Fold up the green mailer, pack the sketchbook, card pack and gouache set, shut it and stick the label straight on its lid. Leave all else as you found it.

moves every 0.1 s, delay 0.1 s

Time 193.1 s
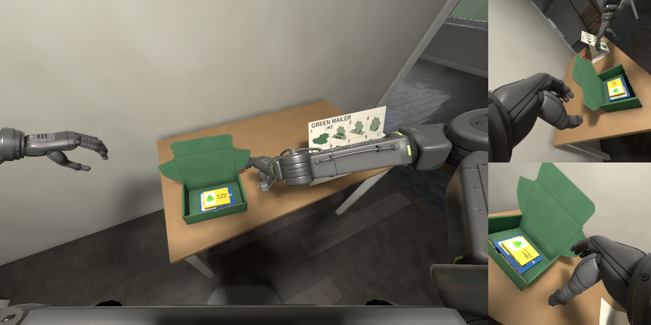C549 R513611331485599506451487586081t513488602i518591603m504592604r490591601l477588586e599544297 L403579320520597517427526437036t513485604i518437605m504437605r489436602l477434592e375534226 E500549

R558467493505490500500e551487441
R557467493505490500500e549499436
R557467493505490500500e543510434
R557467494505490500500e537514434
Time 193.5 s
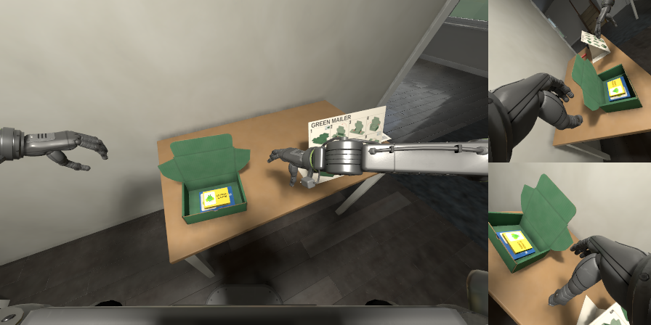C549 R533600329484598510441482579081t513488602i518591603m504592604r490591601l477588586e617539278 L403579320520597517427526437036t513485604i518437605m504437605r489436602l477434592e374534227 E500549

R557467494505490501500
R558467494504490501500
R557467493504490501500
R557467493505489501500
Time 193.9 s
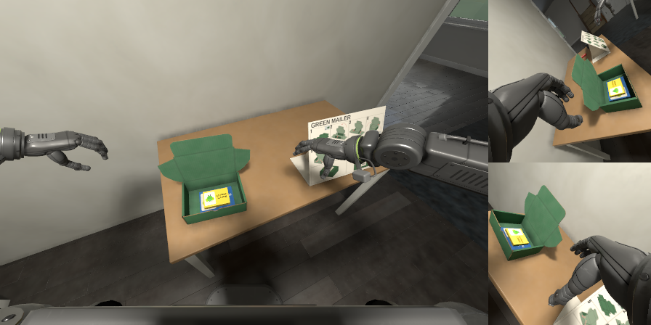C549 R552589327482597514433478571081t513488602i518591603m504592604r490591601l477588585e628544256 L403579320520597517427526437036t513485604i518437605m504437605r489436602l477434592e374534227 E500549

R553469493505489501500
R538478495
R520488496502496500500
hold
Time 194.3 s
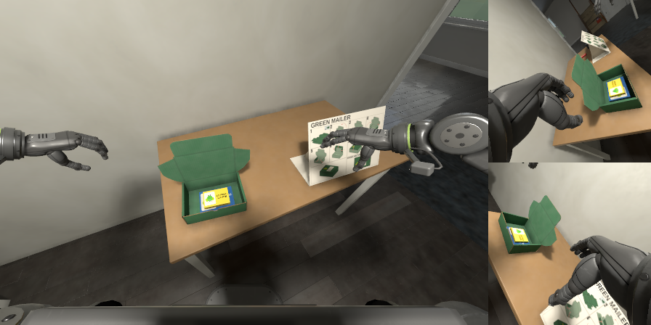C549 R567580326479596517426474562081t513488602i518591603m504592604r490591601l477588585e631551242 L403579320520597517427526437036t513485604i518437605m504437605r489436602l477434592e374534227 E500549

R502498499
hold
hold
B500499501
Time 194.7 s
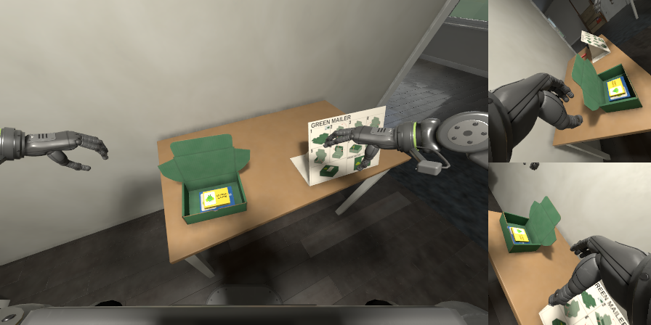C549 R568579326480596517426474561081t513488602i518591603m504592604r490591601l477588585e631551241 L403579320520597517427526437036t513485604i518437605m504437605r489436602l477434592e374534227 E500549

B500495503
B501490506
B502484510
B502479514
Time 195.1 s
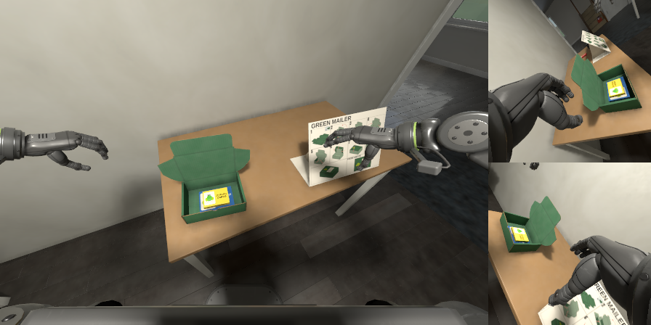C549 R569579326480597517426474561081t513488602i518591603m504592604r490591601l477588585e631551240 L403579320520597517427526437036t513485604i518437605m504437605r489436602l477434592e374534228 E500549

B502473517
B503468520
B504463524
B505459527
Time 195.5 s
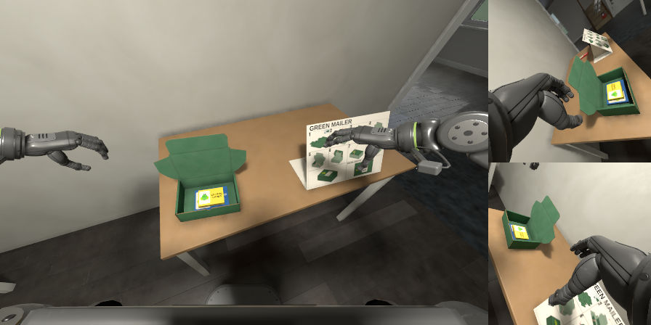C549 R569579326480596517426474561081t513488602i518591603m504592604r490591601l477588585e630551240 L403579320520597517427526437036t513485604i518437605m504437605r489436602l477434592e373534228 E500549

B505454529
B506450532
B506446535
B507443537
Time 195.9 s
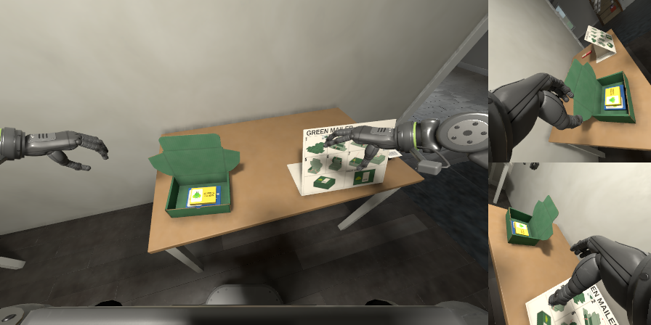C549 R569579326480596517426474561081t513488602i518591603m504592604r490591601l477588585e629551239 L403579320520597517427526437036t513485604i518437605m504437605r489436602l477434592e372534229 E500549

B507439538
B508436540
B508434542
B508432544
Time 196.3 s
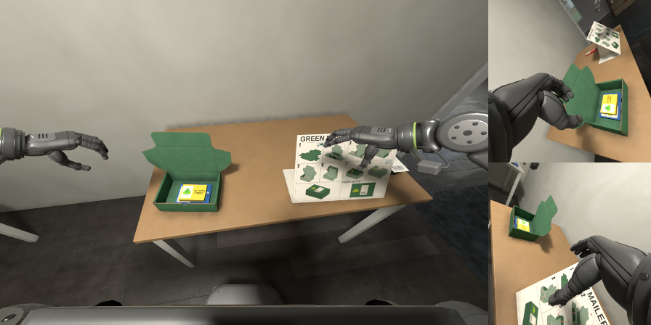C549 R569579326480596517426474561081t513488602i518591603m504592604r490591601l477588585e628551239 L403579320520597517427526437036t513485604i518437605m504437605r489436602l477434592e371534229 E500549

B509430545
B509429546
B509428546
B509428547
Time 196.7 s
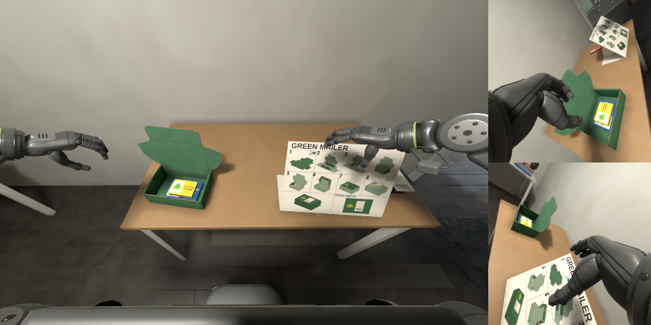C549 R568579326480596517426474561081t513488602i518591603m504592604r490591601l477588585e627551239 L403579320520597517427526437036t513485604i518437605m504437605r489436602l477434592e370534229 E500549

B509428547
B509428546
B509428545
B509430545
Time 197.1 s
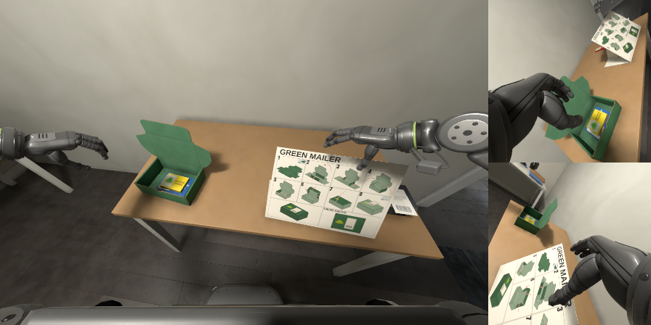C549 R568579326480596517426474561081t513488602i518591603m504592604r490591601l477588585e627551239 L403579320520597517427526437036t513485604i518437605m504437605r489436602l477434592e370534229 E500549

B509432544
B508434543
B508436541
B507439539
